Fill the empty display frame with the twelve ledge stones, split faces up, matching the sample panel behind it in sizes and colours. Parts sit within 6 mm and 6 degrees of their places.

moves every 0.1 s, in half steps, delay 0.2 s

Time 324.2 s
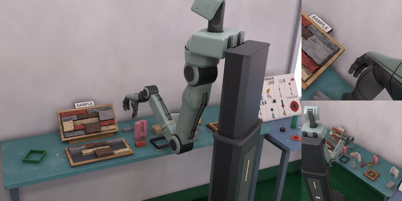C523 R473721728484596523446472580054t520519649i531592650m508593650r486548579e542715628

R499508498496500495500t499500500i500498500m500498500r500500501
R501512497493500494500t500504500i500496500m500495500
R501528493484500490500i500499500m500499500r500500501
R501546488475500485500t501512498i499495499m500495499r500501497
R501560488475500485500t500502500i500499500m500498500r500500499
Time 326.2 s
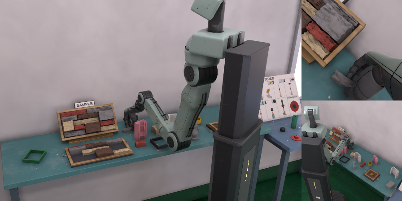C523 R475744724500600500444500583023t519534649i531576650m508577650r486548578e538714632

R500496500t503523493r500500497
R500478500r500500497
R499456498503500501500r500501497
R500434496504500503500r500501497
R499416489504500505500
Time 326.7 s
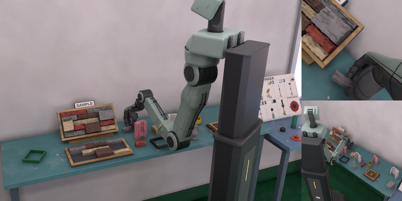C523 R475740724500600501444499583022t519535649i531576650m508577650r486549573e538713632

R500406480507502506500r500501497
R498404468507502506500
R497408451505502506500
R495418436505502506500r500502498
R493436419505502506500
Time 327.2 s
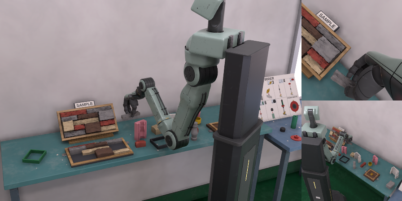C523 R474716718494600507445491583022t519535649i531576650m508577650r486550569e536713634

R490452408506504508500
R487464402504504509500
R482472400502504510500
R473478400500506509500
R467484401500506509500
